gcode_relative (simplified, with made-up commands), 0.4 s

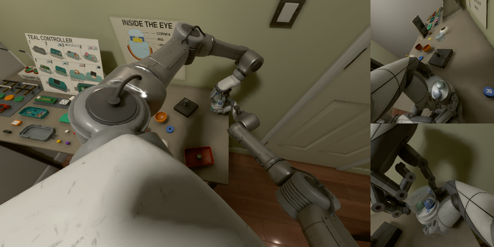R 617 365 27, -28 83 -47, 95 32 0, 65, tips 11 6 134, 26 87 135, 7 88 135, -11 47 60. L 611 365 89, 0 0 -100, 93 -36 0, 59, tips 12 -11 134, 26 -86 136, 7 -86 135, -11 -47 60. Base. Head 50 54. Camera 104 59 627, 37 45 -81, 77 -64 0

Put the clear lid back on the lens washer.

T1 G91 G1 X0.0 Y0.0 Z0.0 A0.0 B0.0 C0.0 S50.2
T2 G91 G1 X-0.8 Y2.0 Z-13.1 A0.0 B0.0 C0.0 S44.5
T2 M100 (middle) 0.5 -1.0 0.0
